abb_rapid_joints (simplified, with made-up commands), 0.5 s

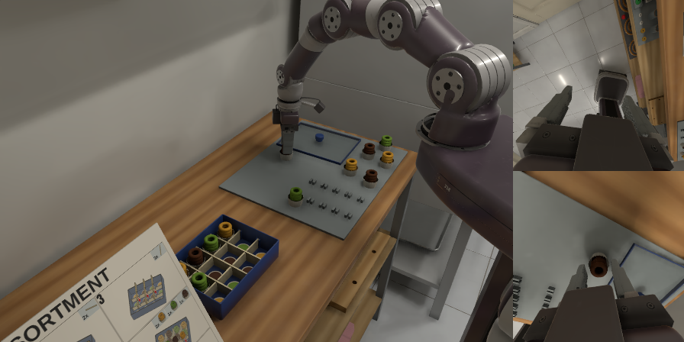R joints 81 66 21 56 0 37 -60, 142 -681 54, 0 -1 -100, -36 -93 0, 46. L joints 7 24 11 110 0 35 -7, 426 230 267, 0 0 -100, 0 -100 0, 94. Torso joints 812. Base. Camera 682 311 727, -34 -76 -56, -91 40 0
T_ROB_R: MoveAbsJ [80.7,66.0,20.8,56.2,0.3,36.5,-59.7], v10, fine, tool0;
T_ROB_R: g_MoveTo 45.7;
T_ROB_L: MoveAbsJ [6.8,23.7,11.1,110.0,0.0,35.3,-6.7], v10, fine, tool0;
T_ROB_L: g_MoveTo 94.0;
Set_torso [812.4];
Set_base [0.0,0.0,0.0];

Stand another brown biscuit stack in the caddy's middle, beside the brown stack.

T_ROB_R: MoveAbsJ [80.7,66.6,20.7,55.7,0.2,36.5,-59.6], v10, fine, tool0;
T_ROB_R: g_MoveTo 25.7;
Set_base [0.2,0.1,0.0];
